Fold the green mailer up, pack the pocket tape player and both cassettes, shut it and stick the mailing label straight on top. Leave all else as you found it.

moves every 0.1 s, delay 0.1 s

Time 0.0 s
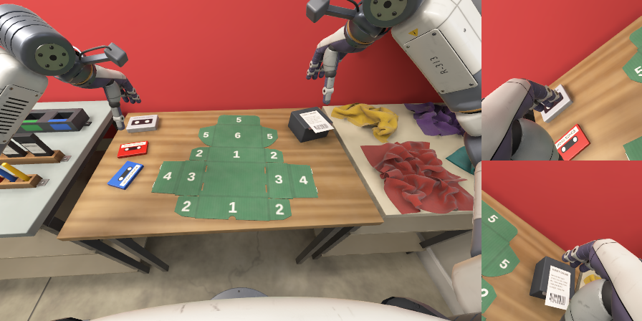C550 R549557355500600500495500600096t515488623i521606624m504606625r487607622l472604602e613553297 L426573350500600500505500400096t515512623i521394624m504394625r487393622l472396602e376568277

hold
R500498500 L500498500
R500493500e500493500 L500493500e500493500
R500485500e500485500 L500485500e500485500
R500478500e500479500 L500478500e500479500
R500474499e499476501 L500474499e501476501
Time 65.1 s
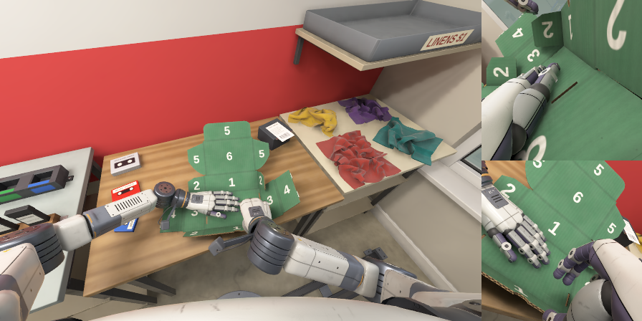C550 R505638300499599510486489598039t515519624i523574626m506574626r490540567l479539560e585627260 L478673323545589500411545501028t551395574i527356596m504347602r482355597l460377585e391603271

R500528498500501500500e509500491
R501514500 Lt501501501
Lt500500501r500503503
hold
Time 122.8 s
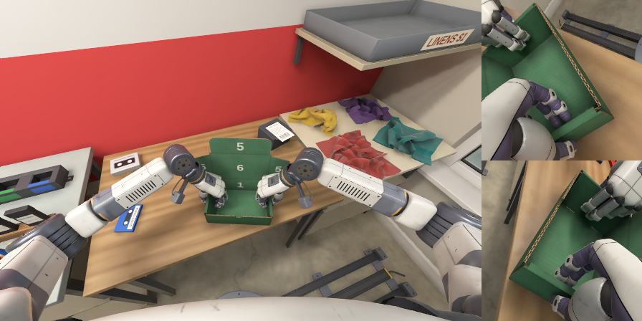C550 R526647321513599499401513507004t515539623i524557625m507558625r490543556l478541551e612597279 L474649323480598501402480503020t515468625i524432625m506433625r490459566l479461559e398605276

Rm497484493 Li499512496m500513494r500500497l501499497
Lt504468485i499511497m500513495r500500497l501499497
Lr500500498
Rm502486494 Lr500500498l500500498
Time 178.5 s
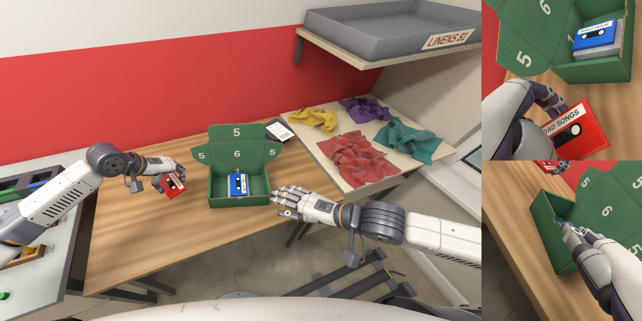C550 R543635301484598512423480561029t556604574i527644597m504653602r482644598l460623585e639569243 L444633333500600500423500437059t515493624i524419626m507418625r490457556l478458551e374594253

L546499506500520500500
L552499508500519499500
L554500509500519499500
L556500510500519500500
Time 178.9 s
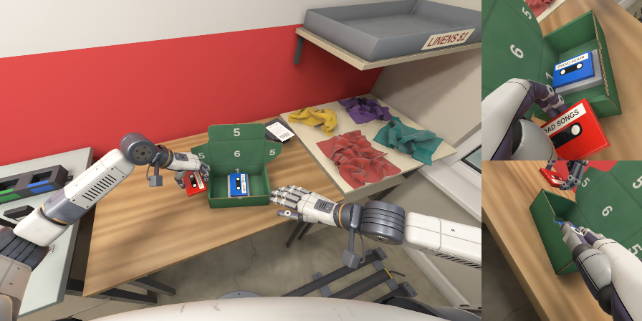C550 R543635301484598512423480561029t556604574i527644597m504653602r482644598l460623585e639569243 L463633335500600500408500460059t515493624i524419626m507418625r490457556l478458551e385599267

L556500510500519500500
L554500509500517500500
L551500509500515500500
L543501508500510500500
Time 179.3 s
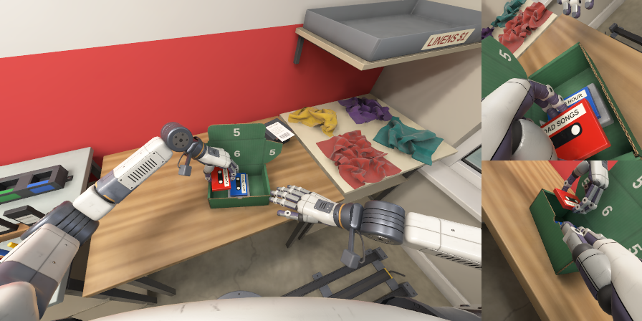C550 R543635301484598512423480561029t556604574i527644597m504653602r482644598l460623585e639569243 L486633339500600499401500486059t515493624i524419626m507418625r490457556l478458551e402602282

L535502506
L520502504
hold
hold
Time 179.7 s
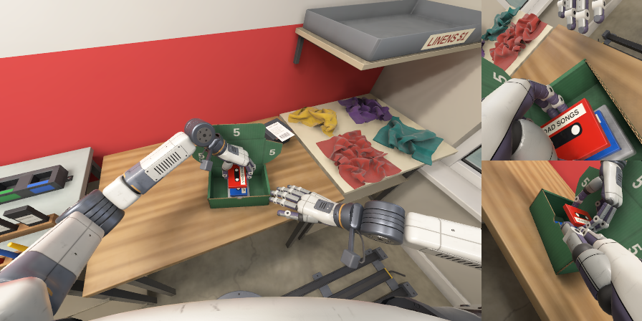C550 R543635301484598512423480561029t556604574i527644597m504653602r482644598l460623585e639569243 L498634341499600499400499492059t515493624i524419626m507418625r490457556l478458551e415602290

hold
hold
L500510501
L501521502
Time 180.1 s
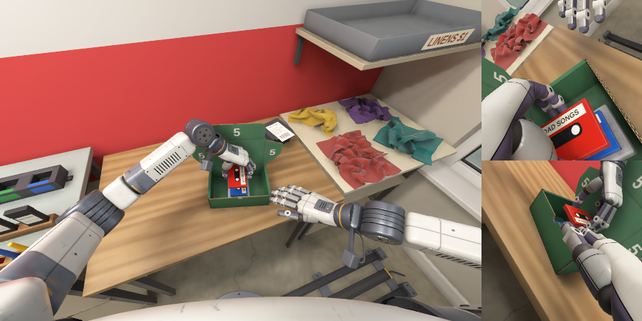C550 R543635301484598512423480561029t556604574i527644597m504653602r482644598l460623585e639569243 L498634342500600499400500492059t515493624i524419626m507418625r490457556l478458551e415602290

L501525501
L500521501
L500517500
L500513500
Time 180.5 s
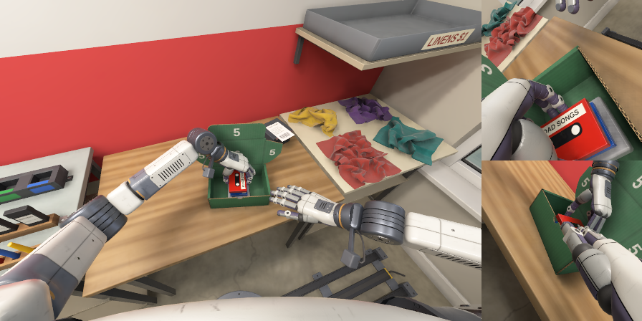C550 R543635301484598512423480561029t556604574i527644597m504653602r482644598l460623585e639569243 L498644342500600499400500492059t515493624i524419626m507418625r490457556l478458551e416605288

L500507500
hold
hold
R500499501500501501500 Lt501489499i500505499m499506499
R500498501 Lt500496500i500502500m500502500
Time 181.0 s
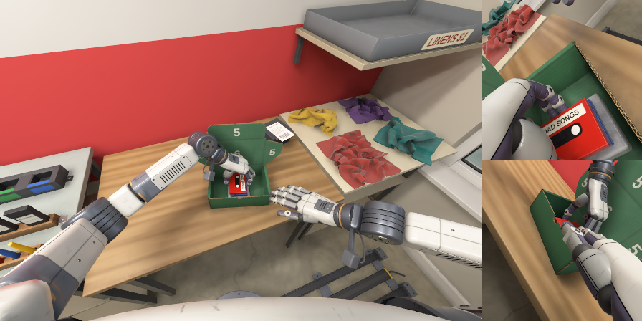C550 R543635301484598512423480561029t556604574i527644597m504653602r482644598l460623585e639569243 L498646342500600499400500492059t515493624i524419626m507418625r490457556l478458551e416606287

R500498500 Lt500501500i500499500m500499500
L500498500t500503500i500496500m500497500
L500484500t500505500i500495500m500495500
L499467500t500509500i500488500m500488500r500502504l500502504
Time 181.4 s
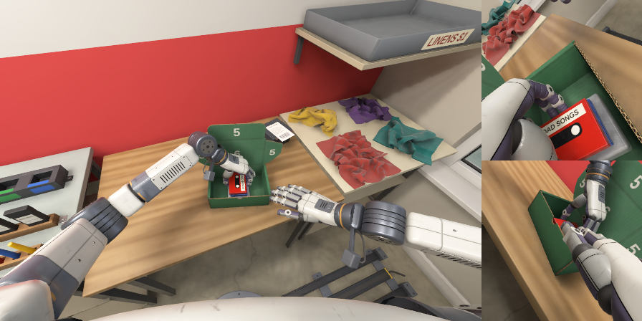C550 R543635301483598512424479561029t556604574i527644597m504653602r482644598l460623585e639569243 L498646342500600499400500492063t515495624i524417626m506417625r490457556l478458551e416606287

L493458499500500499500t500505500i500491500m500491500l500501503
L483461498500500498500t500501500r500502507l501502506
L467475497500499496500r500500504
L454488496501498494500r500500503l500500503
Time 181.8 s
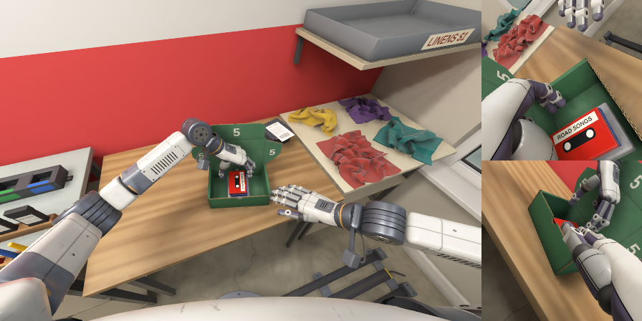C550 R543635301483598512424479561029t556604574i527644597m504653602r482644598l460623585e639569243 L495631342501600499400501492079t515501624i524407626m506407625r490459560l478460555e412602289

L447497494501498494500r500500502l500500502
L445499494500498494500r500500502l500500502
L445500494500498493500r500500502
R498500502500501499500 L445500495500497493500r500500502
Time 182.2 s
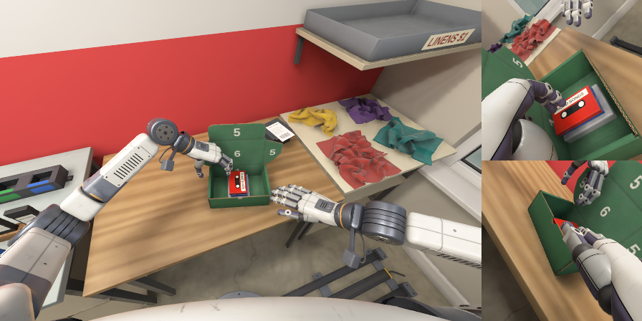C550 R543635301483598512424479561029t556604574i527644597m504653602r482644598l460623585e639568243 L475628340509600501401509489078t515500624i524406625m506406625r490459564l478461558e397601279

R483499510496504495500 L446501495500497493500
R466498519491507491500 L446502497501497493500r500501501e473491470
R455497524488508489500 L447507505501497490500e480494474
R454496524488509488500e438569562 L450513515502497487500
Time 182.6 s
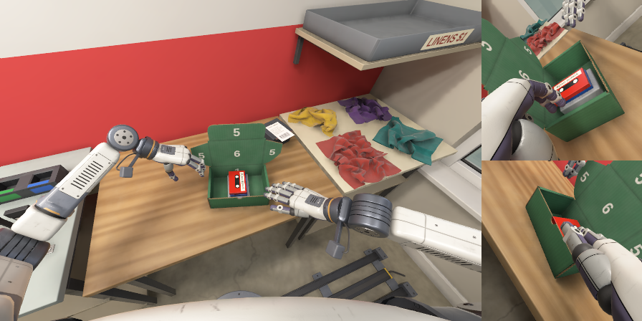C550 R537635305490599507426487567029t556604574i527644597m504653602r482644598l460623585e633584248 L453628338520598503403520485078t515500624i524406625m506406625r490459566l478461559e384599265

R454496524488509487500e432551567 L458520524503496484500
R457498523489509488500e432533562 L469523531503496483500
R464507521491507490500 L477526535503496483500
R474517520493505493500 L485525536504496484500
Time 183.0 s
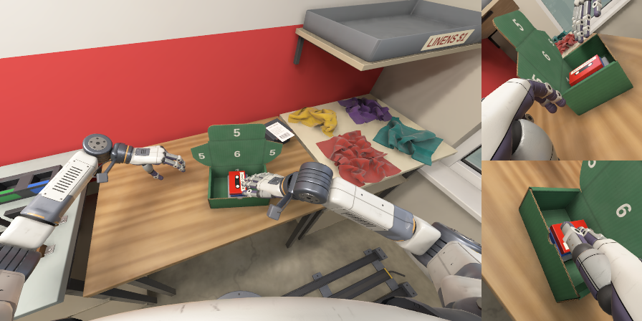C550 R519634314506599490435511575029t556604574i527644597m504653602r482644598l460623585e607607274 L437635347540591507411541481078t515500624i524406625m506406625r490460566l478461559e385602262

R487524515496503496500 L507522530503497489500
R496527510 L528516522502498494500
R500524505 L526509511501499498500
R501519501 L511503503
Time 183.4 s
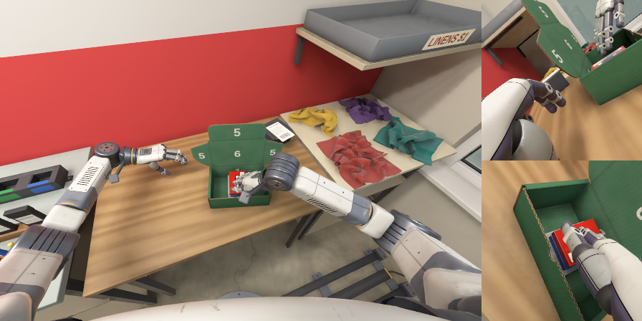C550 R512642320513598483440521577029t556604574i527644597m504653602r482644598l460623585e596611280 L439643359555582512420557480078t515500624i524406625m506406625r490460566l478461559e397607272

R500512499
Rm500498503 L499501500
Rm500495506r501500501
Rm500494507
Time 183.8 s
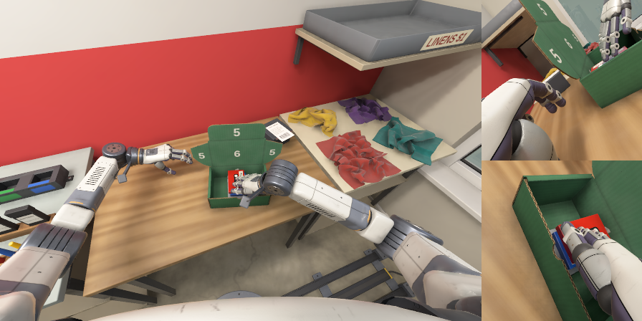C550 R512646322511598486440518578031t556604574i527644597m504658596r482645597l460623585e596612278 L441644360556582513421557480078t515500624i524406625m506406625r490460566l478461559e398608274

Ri500499500m500493508
Rm500493509 L500500501
Rm500493509r500499501
Ri500501500m500492510 Lt517490502i500492498m500496500r500500501
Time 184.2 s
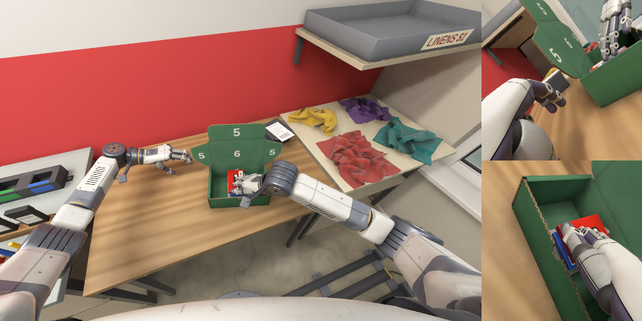C550 R512646322511598486440517578031t556604574i527643597m504657597r482645598l460623585e596612278 L441644360556582513420557480078t515500624i524406625m506406625r490460566l478461559e398608273

Rm500493509 Lt543468496i501475491m500485500r499500517l501501506
Rm500492510r500500499 Lt556442479i502463482m499464495r496473548l497492530
Ri500500499r500501498 Lt540424460i502466481m498448480r491422547l487459544
Ri500499500r500500499 Lt500423453i501476482m498458478r493401517l478425525
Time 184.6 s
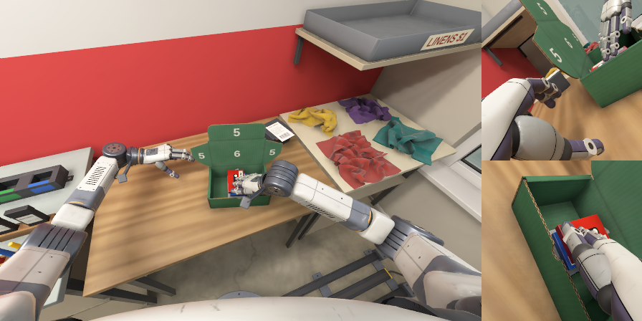C550 R512646322510599486440517578031t556604574i527644597m504657598r482644598l460623585e596612278 L441644360556582513420557480071t556473621i525384618m506390626r489460586l480462568e398607273

Lt485449466i501486488r496423488l482426498
Ri500499500 Lt482476485i501492492m499492492l491456484
Ri500502497m501492509 Lt490494498r500490491l500484488
Rm501491509 L501502500t495498500r500494494l502494495
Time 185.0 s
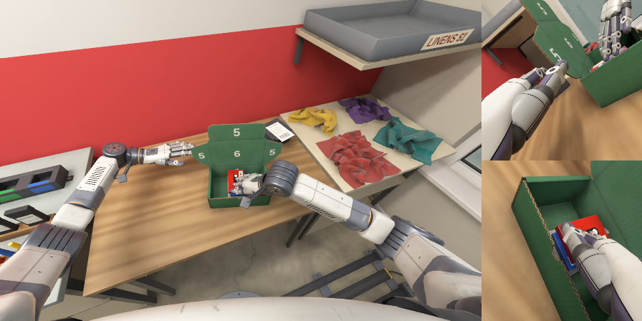C550 R512646322510599487440517578030t556604574i526641600m504656599r482644597l460623585e596612278 L441644360556582513420557480030t561398575i527358599m504348604r483361604l458383591e398607273

Ri501503495m501491509 L507506499i500499499l502496496
R502506498i501503495m501490510 L513509496
Ri501503495m500489511 L510508485
Ri500503495 L502504473500499500500
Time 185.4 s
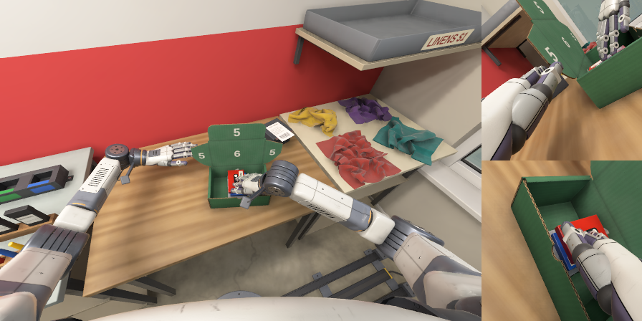C550 R512646322510599487440517578030t556604574i527642599m505656599r482644597l460623585e596612278 L444646359556582513420557480030t556396575i527356597m504347602r482356598l460378586e399609272

Ri500503494 L498502466500498500500i500500499e480507461
Ri500501498 L501502464500496500500e480506459
Ri500500499m500489512 L505502465500494500500i502500500e482505457
Rm500489512 L510501466500493500500i504500500
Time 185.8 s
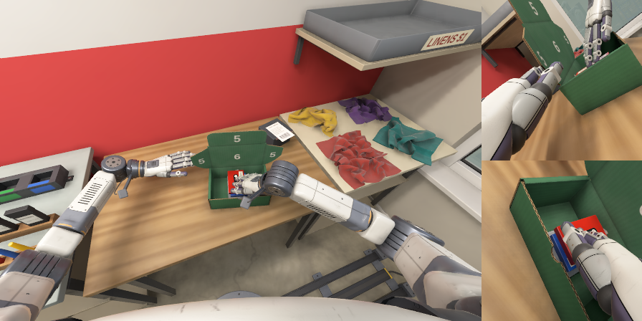C550 R512646322510599487440517578029t556604574i527643598m505655600r482644597l460623585e597612278 L445647347555582515421557477029t556396575i524357597m504347602r483356598l460377585e392612258

Ri500499500m499489512 L517500470500492499500i504501501
Ri500503497m499488512 L524499475500491499500i505500500
Rm499488512 L530499481500489500500i505500500
Ri500504495m499488512 L533498487500487501500i505500501
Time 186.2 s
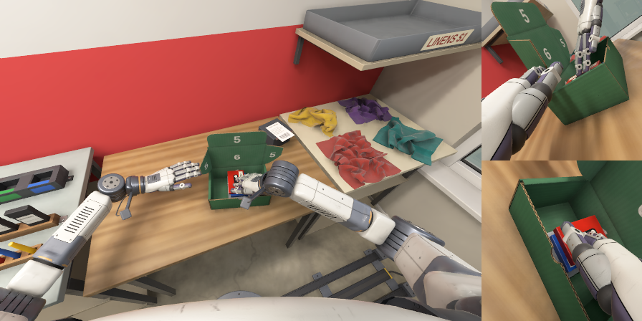C550 R512646322510599487440516578028t556604574i526640601m505654601r482644597l460623585e597612278 L451647335553582521425557467029t556396575i525357597m504347602r483356598l460377585e388614242

Ri500503496 L535498494500484501500i502500500m501499498
Rm499488513 L535499501501482500500i498500500
Ri501503496 L532499509501483500500i498499498m503499498
Ri501502497m499487513 L527499516501486500500i498499498m503500500
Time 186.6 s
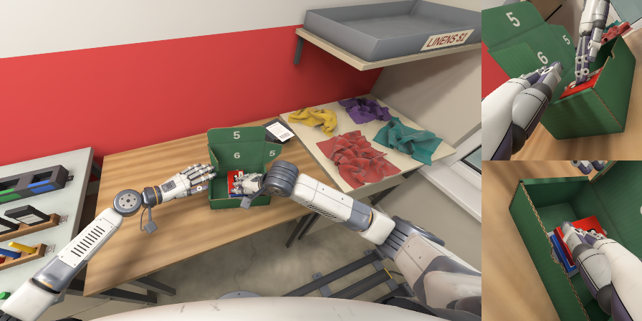C550 R512646322510599487440516578029t556604574i526642599m505654601r482644597l460623585e597612278 L464646332546582532434557451029t556396575i529358599m502346601r483356598l460377585e388615235

Rm499489512 L518500526501491500500m503501501
Rm499489511 L509502530i500498497m502501501
L503502523m500500501
Ri500503496m500487513 Lm499500500
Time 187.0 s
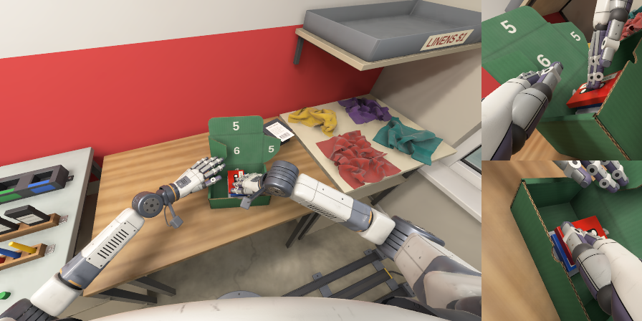C550 R512646322510599487440516578029t556604574i527642599m503655601r482644597l460623585e596612278 L472646341542581540442558443028t556396575i527359601m506347602r484356598l460377585e394620240

Rm500488511 Lr497499499
hold
Rm501490509 Lr496499499
Rm501490509 Lr496499499
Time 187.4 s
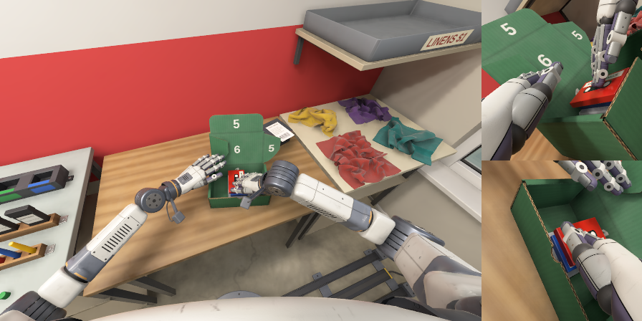C550 R511645322510599488440515578028t556604574i527642599m503652604r482644597l460623585e597612278 L472646343542581540442558443028t556396575i527359600m505347602r485355598l460377585e395620241

Rm501490508
Rm501491507 L500502503r495499499
Rm501492506 Lr495499498
Lr495498498
Rm501492507 L499501502r495499498
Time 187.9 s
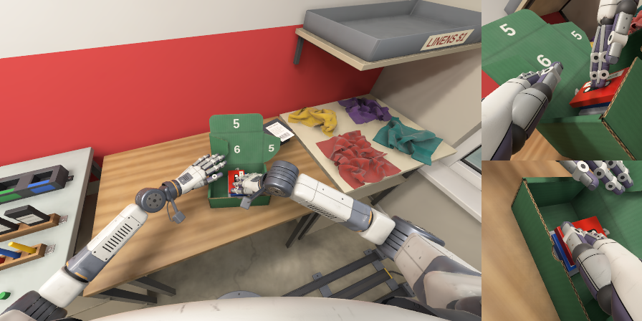C550 R512646322510599487440516578029t556604574i527642599m504654600r482644597l460623585e596612278 L473646343542581540442558443028t556396575i527359600m505347602r483354597l460377585e395620242

Rm501490510 Lr495500499
hold
Ri500501498m501489512 Lr496501500
Lr496501501
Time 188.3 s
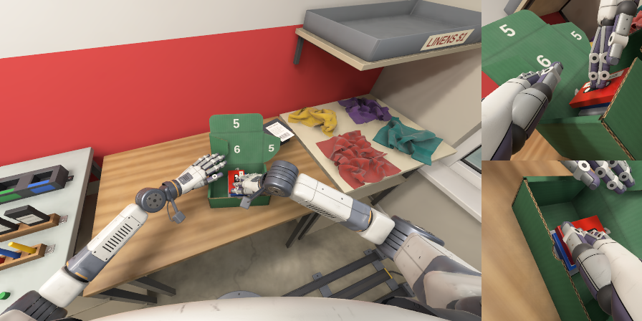C550 R512646322510599487440517578029t556604574i527642599m504655599r482644597l460623585e596612278 L473646343542581540441558443028t556396575i527359600m505347602r482354596l460377585e395620242

Ri500502497m501489512
Rm502488512
Rm502488513 L498501497r496501501
Ri501504495 L496500483
Ri500503496 L494498470497499502500
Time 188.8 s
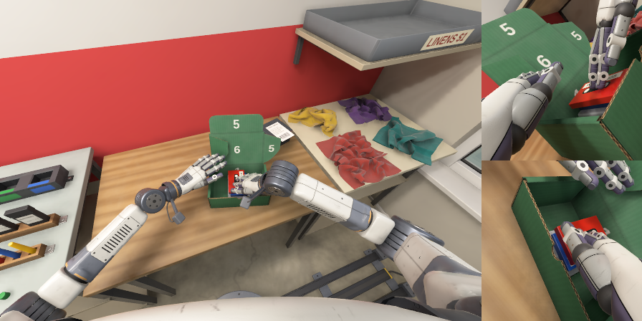C550 R512646322510599487440516578029t556604574i526641600m505655600r482644597l460623585e596612278 L472646342542581540441558444028t556396575i527359600m505347602r482354596l460377585e395620241

L494495463494498505500r498501502
Rm501488513 L495493462491496507500m499500501r501501501
Ri501503496m501487513 L496491462489495509500r503500500
Ri501503496 L496492468491495509500r503499498
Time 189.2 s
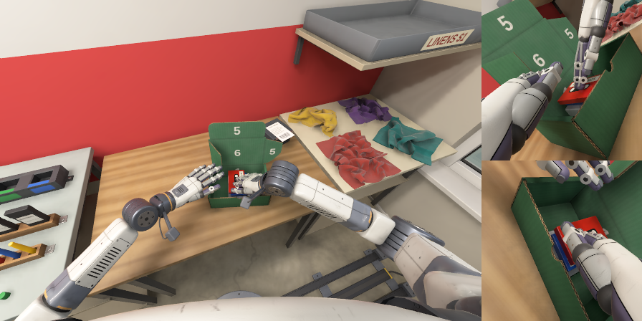C550 R512646322510599487440516578029t556604574i526642599m505654601r482644597l460623585e596612278 L470644326535587534440549437028t556396575i527359600m504346602r480356599l460377585e393620229

L497495483m500501500r502497497
Ri500502498 L498500496498499502500m500500499r501497497
Lr500498497
Ri500502497m501487513 Lr500498498
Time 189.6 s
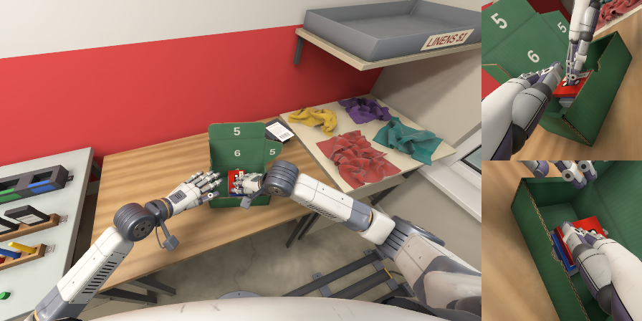C550 R512646322510599487440516578029t556604574i527643598m505654601r482644597l460623585e596612278 L469642319527591530439540431028t556396575i527359600m504347602r482355598l460377585e395621222

Ri500502498 L501500500
Ri500500499 Lr500499498
R501504499i500499501 Lr500498498
R500496503
